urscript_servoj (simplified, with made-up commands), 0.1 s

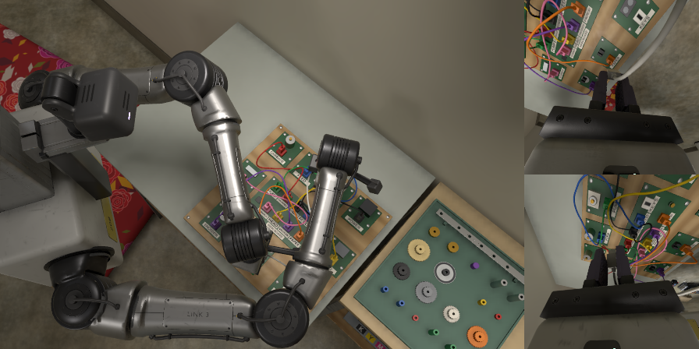R joints 95 27 -84 84 93 -92 -88, 597 -110 193, 6 9 -99, -57 -81 -11, 17. L joints 113 -18 -97 81 105 -82 59, 386 -231 200, 15 1 -99, -61 -79 -10, 17. Torso joints 224. Base. Camera 329 -403 1185, 12 33 -94, 95 -31 1
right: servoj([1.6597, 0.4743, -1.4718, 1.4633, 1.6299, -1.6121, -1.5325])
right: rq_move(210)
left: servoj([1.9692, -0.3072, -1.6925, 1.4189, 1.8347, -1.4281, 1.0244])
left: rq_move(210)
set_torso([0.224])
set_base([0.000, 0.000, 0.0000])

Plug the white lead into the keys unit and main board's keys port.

right: servoj([1.6086, 0.5735, -1.4363, 1.4890, 1.6939, -1.6068, -1.4897])
right: rq_move(255)
left: servoj([1.9294, -0.3445, -1.7211, 1.3711, 1.7033, -1.3237, 0.9083])
left: rq_move(255)
set_base([0.000, 0.000, -0.0001])
